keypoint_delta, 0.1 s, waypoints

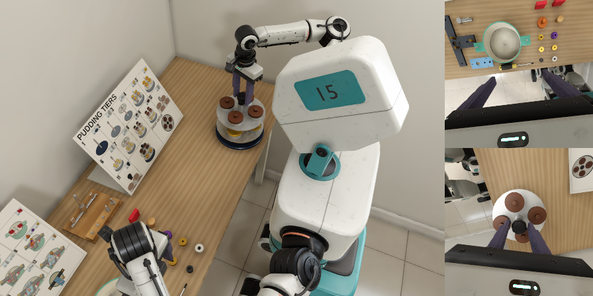R 79 927 924, 0 100 0, -70 0 72, 48. L -157 862 239, 0 100 0, 38 0 92, 128. Base. Camera 1123, 0 80 60, 100 -1 0

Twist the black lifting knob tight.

R500500500514499519486499480 L500500501 B500500500
